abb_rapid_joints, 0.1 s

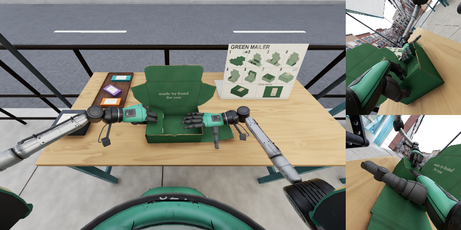R joints 17 29 -18 79 98 -79 -94, 422 -128 -2, 2 49 -87, -4 87 48, 96, tips 123 22 43, 31 142 98, 5 153 102, -17 145 97, -45 121 86. L joints 25 59 -46 109 110 -33 -85, 431 106 75, 35 -36 -86, -5 91 -40, 34, tips 15 -21 124, 24 -72 126, 6 -67 126, -10 -40 66, -21 -39 59. Torso joints 286. Base. Head 0 49. Camera 110 1 553, 60 0 -80, 0 -100 0
T_ROB_R: MoveAbsJ [17.1,28.8,-17.9,78.7,97.9,-78.7,-94.3], vmax, fine, tool0;
T_ROB_R: g_MoveTo 96.0;
T_ROB_R: Set_thumb [123.1,22.4,42.7];
T_ROB_R: Set_index [30.7,142.0,98.2];
T_ROB_R: Set_middle [4.6,153.1,101.7];
T_ROB_R: Set_ring [-17.5,144.6,97.3];
T_ROB_R: Set_little [-44.7,120.7,85.9];
T_ROB_L: MoveAbsJ [25.1,59.2,-46.3,109.0,110.3,-33.4,-84.6], vmax, fine, tool0;
T_ROB_L: g_MoveTo 33.6;
T_ROB_L: Set_thumb [14.5,-20.8,124.4];
T_ROB_L: Set_index [23.8,-71.7,125.8];
T_ROB_L: Set_middle [6.4,-67.2,125.7];
T_ROB_L: Set_ring [-9.6,-40.0,65.8];
T_ROB_L: Set_little [-21.4,-39.3,59.3];
Set_torso [286.4];
Set_base [0.0,0.0,0.0];
Set_head [-0.1,48.6];

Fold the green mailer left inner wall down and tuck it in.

T_ROB_R: MoveAbsJ [17.2,28.4,-18.4,77.1,97.5,-78.8,-95.0], vmax, fine, tool0;
T_ROB_R: Set_thumb [123.0,23.0,43.4];
T_ROB_R: Set_index [31.8,134.9,105.3];
T_ROB_R: Set_middle [4.6,153.5,101.3];
T_ROB_R: Set_ring [-17.6,145.4,96.4];
T_ROB_R: Set_little [-35.4,118.2,90.5];
T_ROB_L: MoveAbsJ [29.8,59.4,-51.2,109.6,100.3,-33.6,-75.4], vmax, fine, tool0;
T_ROB_L: g_MoveTo 22.2;
T_ROB_L: Set_thumb [15.3,-29.8,123.3];
T_ROB_L: Set_index [22.8,-68.4,124.9];
T_ROB_L: Set_middle [6.4,-65.2,124.7];
T_ROB_L: Set_ring [-9.6,-40.5,64.2];
T_ROB_L: Set_little [-20.9,-39.6,58.5];
